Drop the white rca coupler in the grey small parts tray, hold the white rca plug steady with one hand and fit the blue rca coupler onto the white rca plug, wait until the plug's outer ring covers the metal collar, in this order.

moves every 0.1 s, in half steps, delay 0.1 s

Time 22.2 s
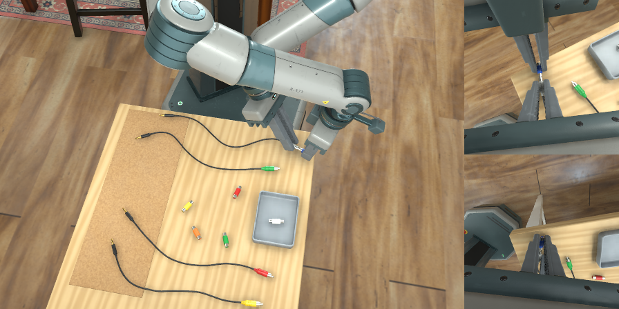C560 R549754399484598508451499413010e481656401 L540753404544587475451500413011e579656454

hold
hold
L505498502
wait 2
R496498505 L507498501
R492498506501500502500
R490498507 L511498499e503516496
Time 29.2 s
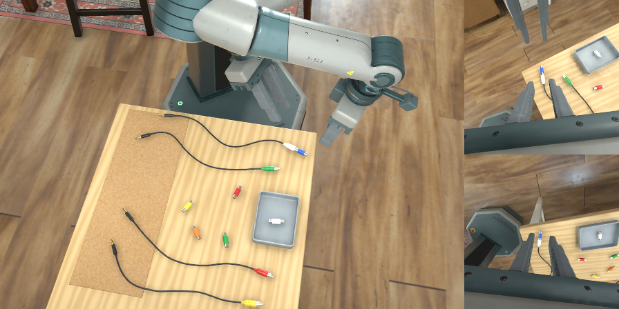C560 R556728395484598508451499413031e485643405 L531727409544586475451500413031e577644456

hold
hold
hold
hold
hold
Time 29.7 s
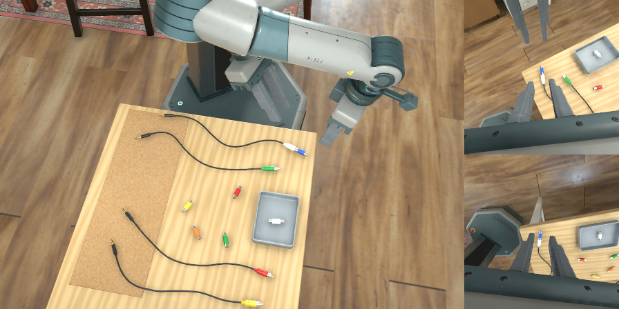C560 R556728395484598508451499413031e485643405 L531727409544586475451500413031e577644456

done
